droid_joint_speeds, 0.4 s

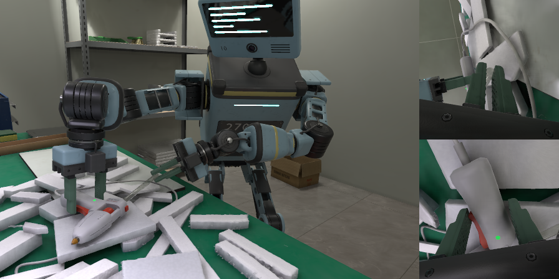R joints 122 43 -67 47 70 -99 -42, 671 -491 56, 5 -6 -100, -68 73 -8, 48. L joints 107 -15 -84 69 45 -25 99, 514 -353 54, 28 -90 -34, 17 40 -90, 9. Torso joints 235. Camera 1255 -323 337, -96 14 -24, 13 99 3

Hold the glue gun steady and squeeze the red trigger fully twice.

[0.03, -0.06, -0.02, -0.14, -0.02, 0.02, -0.23, 0.43, 0.00, 0.00, 0.00, 0.00, 0.00, 0.00, 0.00, 1.00, 0.000]
